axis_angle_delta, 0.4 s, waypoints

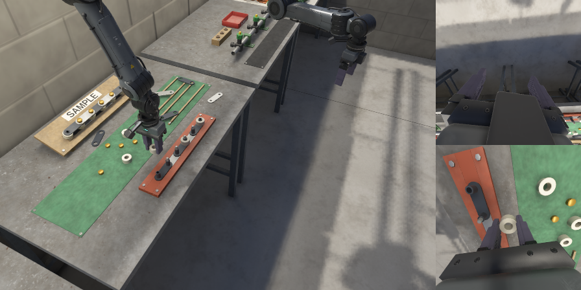R 156 -516 918, 0 0 -100, -97 -26 0, 34. L 526 185 1041, 0 0 -100, 0 -100 0, 94. Base. Camera 831 -975 1726, -45 54 -71, 76 65 2

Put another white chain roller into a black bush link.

right position: 6.0 0.4 1.3; rotation: 0.66 0.74 0.09 0.1; gripper: 0.0
left position: 0.0 0.0 0.0
base: 0.0 0.0 0.0
